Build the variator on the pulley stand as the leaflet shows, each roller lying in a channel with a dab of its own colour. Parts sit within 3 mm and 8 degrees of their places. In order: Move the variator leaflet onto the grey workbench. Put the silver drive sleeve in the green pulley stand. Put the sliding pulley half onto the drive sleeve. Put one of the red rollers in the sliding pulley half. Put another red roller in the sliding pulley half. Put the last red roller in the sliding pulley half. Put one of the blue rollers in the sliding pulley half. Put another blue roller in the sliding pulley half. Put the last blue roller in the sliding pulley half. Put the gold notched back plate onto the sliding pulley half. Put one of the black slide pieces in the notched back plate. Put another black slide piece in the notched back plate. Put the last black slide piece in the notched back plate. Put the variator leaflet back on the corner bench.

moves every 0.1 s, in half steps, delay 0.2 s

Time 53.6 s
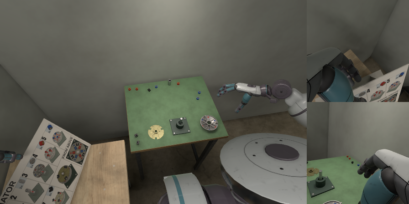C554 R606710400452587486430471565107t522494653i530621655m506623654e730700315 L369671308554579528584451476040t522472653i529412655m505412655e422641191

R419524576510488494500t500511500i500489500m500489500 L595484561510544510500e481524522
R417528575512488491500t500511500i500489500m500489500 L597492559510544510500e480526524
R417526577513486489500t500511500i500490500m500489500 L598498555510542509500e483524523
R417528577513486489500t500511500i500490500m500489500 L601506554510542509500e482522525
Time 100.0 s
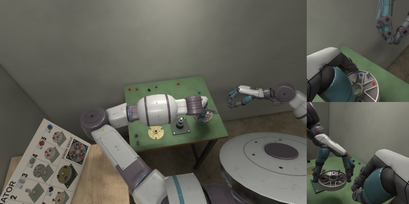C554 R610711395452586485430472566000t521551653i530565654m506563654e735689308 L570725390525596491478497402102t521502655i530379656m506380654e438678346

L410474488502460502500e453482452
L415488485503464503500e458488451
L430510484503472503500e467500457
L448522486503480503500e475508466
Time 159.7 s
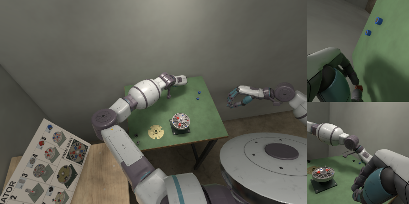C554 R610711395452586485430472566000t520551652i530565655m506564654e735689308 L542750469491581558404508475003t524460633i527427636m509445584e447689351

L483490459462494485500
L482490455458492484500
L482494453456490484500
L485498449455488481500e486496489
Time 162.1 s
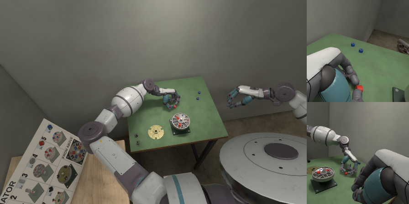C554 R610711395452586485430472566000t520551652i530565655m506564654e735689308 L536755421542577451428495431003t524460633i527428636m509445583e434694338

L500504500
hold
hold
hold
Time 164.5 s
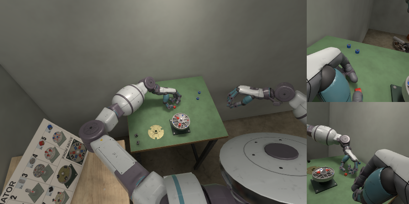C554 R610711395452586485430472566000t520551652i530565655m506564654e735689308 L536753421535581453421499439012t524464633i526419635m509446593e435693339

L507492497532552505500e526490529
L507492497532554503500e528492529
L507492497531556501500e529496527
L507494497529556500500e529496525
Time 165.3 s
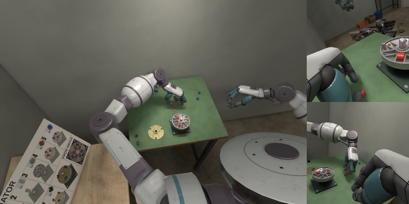C554 R610711395452586485430472566000t520551652i530565655m506564654e735689308 L537751421506598479401508509012t524464633i526419635m509446593e445691348

L504494499526552494500
L502496500526550494500
L502496498524546493500
L502500498520538494500
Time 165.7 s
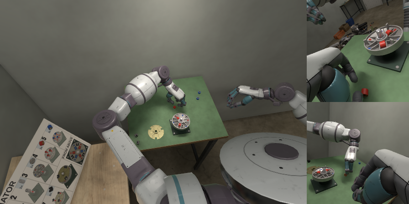C554 R610711395452586485430472566000t520551652i530565655m506564654e735689308 L538750422506600497412507547012t524464633i526419635m509446593e448691351

L500500498513528495500
L498504498511522496500e500496502
L498504498507514497500
hold
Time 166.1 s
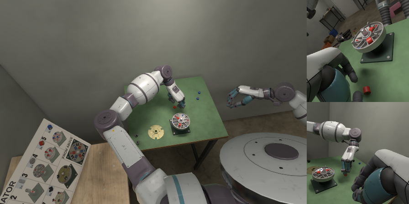C554 R610711395452586485430472566000t520551652i530565655m506564654e735689308 L538750422511599508426503568012t524464633i526419635m509446593e449692352

hold
hold
hold
L493508494i500501500
L488516489t500498499i500503499m500500499
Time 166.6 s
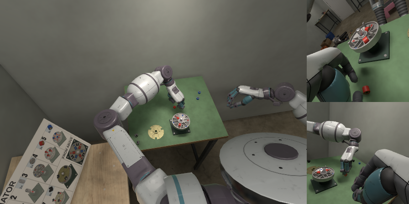C554 R610711395452586485430472566000t520551652i530565655m506564654e735689308 L538750422512599509429502571012t524464633i526419635m509446593e449691352

L486522489502502500500t500500499i500501500m499500500
L492518492t500498499i500502499m500500499
L495516495t500500501i500499501m500500501
L498512498t500500501
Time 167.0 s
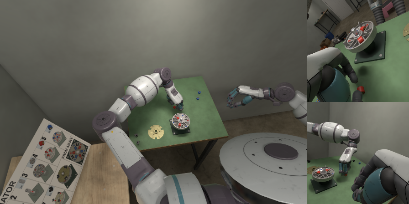C554 R610711395452586485430472566000t520551652i530565655m506564654e735689308 L536753420512599510430501571010t524463633i526421635m508446592e448693351

hold
hold
hold
L500500502t500497500i500504500
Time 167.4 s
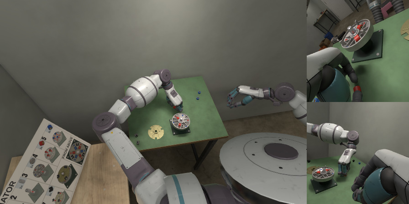C554 R610711395452586485430472566000t520551652i530565655m506564654e735689308 L536755420512599510430501571010t524463633i526420636m509446593e447694350

L499500504t500495500i501505500
Li501505500
Lt500497500i501505500
Lt500498500i500505500
Lt500498500i500505500
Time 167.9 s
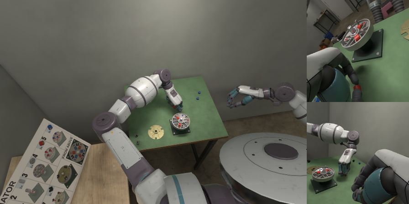C554 R610711395452586485430472566000t520551652i530565655m506564654e735689308 L536755420512599510430501571003t524459633i527425636m509446593e447694350

Lt500497500i501505500
Lt500500499i500501499
Lt500498498i500503498m500500497
L500498500m500501496
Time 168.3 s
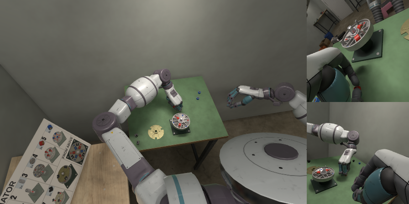C554 R610711395452586485430472566000t520551652i530565655m506564654e735689308 L536755420512599510430501571000t524458634i527430637m509446593e447694350

L500490500t501496498i501504498
L502482502498502500500m500500496
L502474502m500500496
L503470503498504502500t500496499m500500496
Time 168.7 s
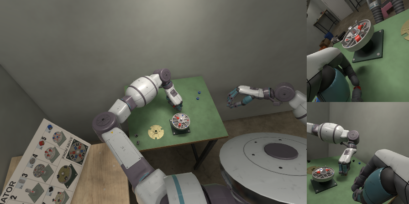C554 R610711395452586485430472566000t520551652i530565655m506564654e735689308 L536754420512599510430501571000t524458633i527430636m509447589e447694350

L505462503500506502500e508476512
L512456503498508502500m500499497e514472518
L514450501498510502500e516472518
L520450492496514501500e520476521
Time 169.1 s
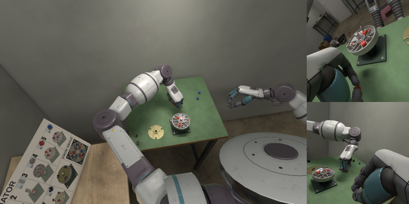C554 R610711395452586485430472566000t520551652i530565655m506564654e735689308 L536747421512599509432502574000t524458634i527430636m509446585e448691352

L522446483495518503500
L526448467495522505500
L528454449494524507500
L526466430494528507500e506482508
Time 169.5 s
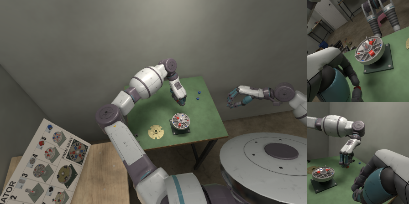C554 R610711395452586485430472566000t520551652i530565655m506564654e735689308 L540737418511599505440503580000t524458634i527430636m509445583e452686356

L523478417496530509500e501484504
L518490412498530510500e496490499
L514502413498528510500e497498497
L510508422498524508500e497502497
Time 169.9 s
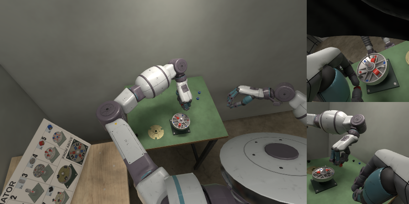C554 R610711395452586485430472566000t520551652i530565655m506564654e735689308 L545730404506600501457502590000t524458634i527430636m509445583e453682358

L509518434498518508500e498506498
L507522452499512506500e500510498
L509520471498508502500e504508501
L506518483498504500500e502510500
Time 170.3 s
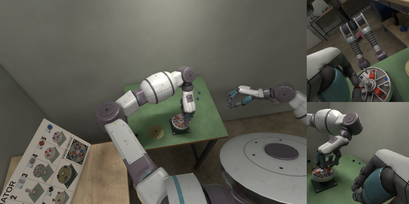C554 R610711395452586485430472566000t520551652i530565655m506564654e735689308 L547732389500600500471500596000t524458634i527430636m509445583e452682357

L504510493
hold
hold
L500508500500498500500
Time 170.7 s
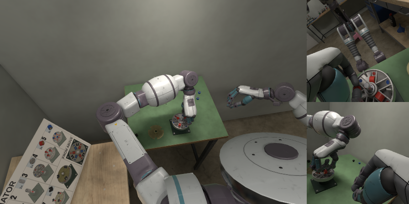C554 R610711395452586485430472566000t520551652i530565655m506564654e735689308 L548735386500600500474500597000t524458634i527430636m509445583e453683357

L500516500500494500500
L500518500
L500512500
L500506500
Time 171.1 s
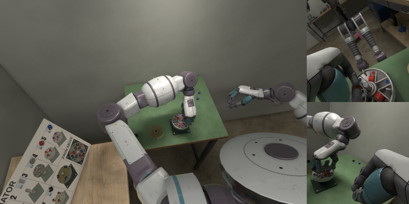C554 R610711395452586485430472566000t520551652i530565655m506564654e735689308 L548737386500600500472500596000t524458634i527430636m509445583e452684356

hold
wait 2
L500500500500498500500
L500500502
L500502502500496500500
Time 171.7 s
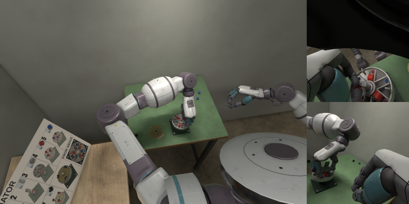C554 R610711395452586485430472566000t520551652i530565655m506564654e735689308 L548738386500600500471500596000t524458634i527430636m509445583e452685356

L500504500
L500506500
Lt501496498i500503499
L500506500
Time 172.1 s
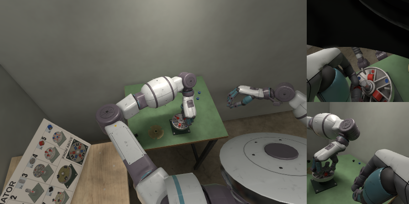C554 R610711395452586485430472566000t520551652i530565655m506564654e735689308 L548739386500600500469500595000t524458634i527430636m509445583e452686356

L500510500
L500512500
L500496500
hold
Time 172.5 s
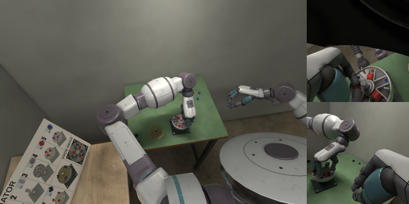C554 R610711395452586485430472566000t520551652i530565655m506564654e735689308 L548740386500600500469500595001t525459634i527430636m509445583e452686356

hold
L500502498
hold
hold
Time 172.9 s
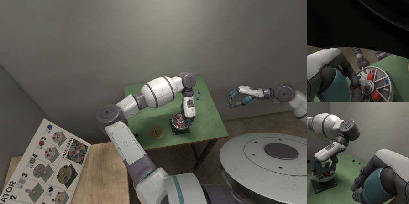C554 R610711395452586485430472566000t520551652i530565655m506564654e735689308 L548739386500600500469500595001t525458634i527429636m509445583e452686356

L500496500
L500494500
hold
hold
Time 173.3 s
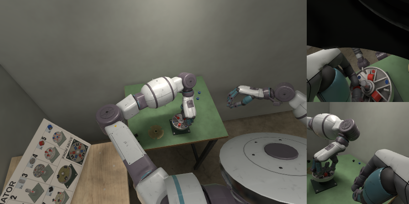C554 R610711395452586485430472566000t520551652i530565655m506564654e735689308 L548739386500600500469500595001t525458634i527429636m509445583e452686356

hold
L500500500500504500500
L500500500500508500500
L500502498500508500500
L500504500
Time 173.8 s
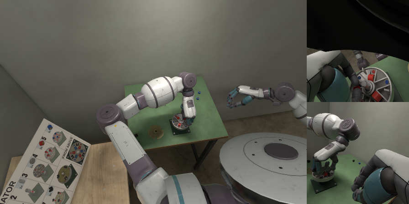C554 R610711395452586485430472566000t520551652i530565655m506564654e735689308 L548738386500600500471500596001t525458634i527429636m509445583e452686356

L500506500
hold
L500506500
L500500500
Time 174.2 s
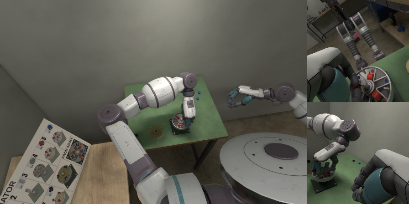C554 R610711395452586485430472566000t520551652i530565655m506564654e735689308 L548739386500600500474500596001t525458634i527430636m509445583e453686356

hold
hold
hold
hold
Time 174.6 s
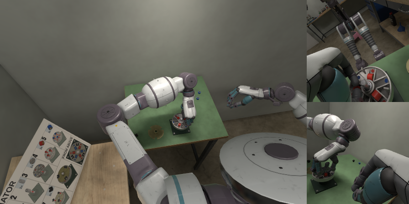C554 R610711395452586485430472566000t520551652i530565655m506564654e735689308 L548739386500600500473500596000t525458633i527429636m509445583e453686356

hold
L500496498
L500494498
L500494500
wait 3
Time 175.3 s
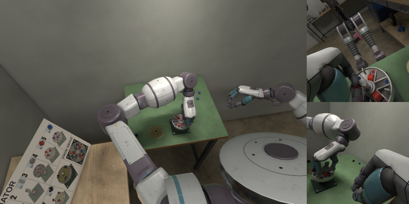C554 R610711395452586485430472566000t520551652i530565655m506564654e735689308 L548738386500600500473500596000t525458633i527429636m509445583e453686356

L500500500500502500500
L500500500500506500500
L498502500
L498504500
L500506500
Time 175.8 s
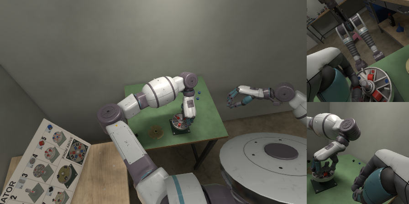C554 R610711395452586485430472566000t520551652i530565655m506564654e735689308 L548738386500600500476500597000t525458633i527429636m509445583e453686357

L500506500
L500506500
L500508502
L500510502
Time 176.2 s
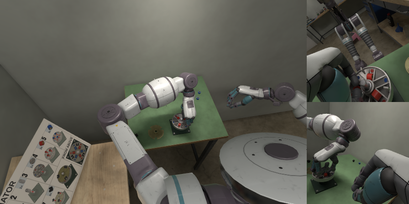C554 R610711395452586485430472566000t520551652i530565655m506564654e735689308 L548739386500600500476500597000t525458633i527429636m509445583e453687357

hold
hold
hold
Lt500498499i501502499
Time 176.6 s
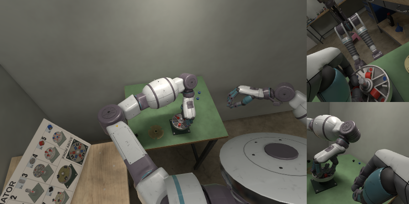C554 R610711395452586485430472566000t520551652i530565655m506564654e735689308 L548741386500600500476500597000t525458633i527429636m509445583e453687356

Lt500499500i500501500
Lt500501500i500499500
hold
Lt500502500i500498500
Lt500502500i499495500m500500504
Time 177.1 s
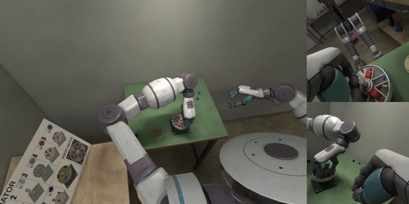C554 R610711395452586485430472566000t520551652i530565655m506564654e735689308 L548741386500600500476500597001t525458633i527429636m509445583e453687356

Lt500501500m500501507
Lt500499500i500498499m500500507
L500498500i500500499m500500505
L500496500m500500503
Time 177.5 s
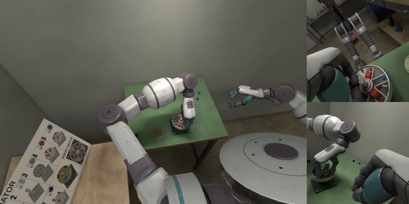C554 R610711395452586485430472566000t520551652i530565655m506564654e735689308 L548741386500600500476500597005t525460633i526425636m509446587e453687356

L500494500m500500502
L500490500
L500484500
L500478500m500500501
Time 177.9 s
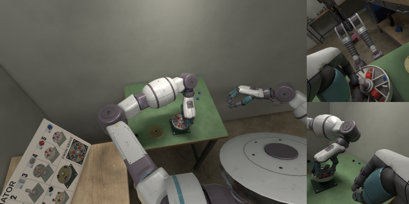C554 R610711395452586485430472566000t520551652i530565655m506564654e735689308 L548740386500600500476500597003t525459634i527425635m509446592e453687356

L500474500
L500470500
L500474500e501480504
L500484500
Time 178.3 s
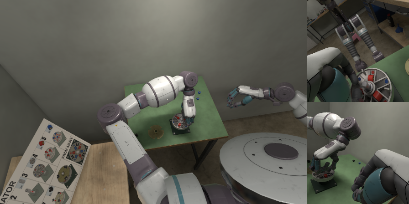C554 R610711395452586485430472566000t520551652i530565655m506564654e735689308 L548736386500600500476500597003t525459634i527425635m509446593e453686357

hold
hold
hold
L496484507500498500500t500501500i500499500
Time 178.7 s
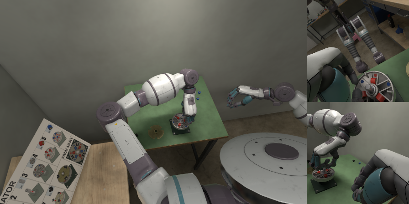C554 R610711395452586485430472566000t520551652i530565655m506564654e735689308 L548733386500600500476500597003t525459634i527425635m509446593e453683357

L492468517501492496500t499504500i499495500
L478462540502484492500t499507500i499493500
L465472562503476486500t500506500i499494500
L454482584504470482500e468496478
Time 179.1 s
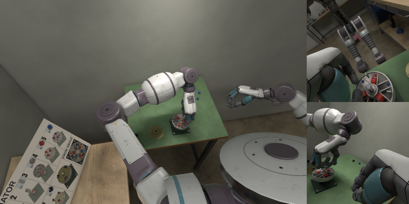C554 R610711395452586485430472566000t520551652i530565655m506564654e735689308 L548729388501600500474500597005t524460634i526424635m509446593e452682357

L448494595504466481500e470500479
L445504598508466481500e470506477
L447510597510466482500e474512478
Rt501503500 L448514595512464484500e478514479
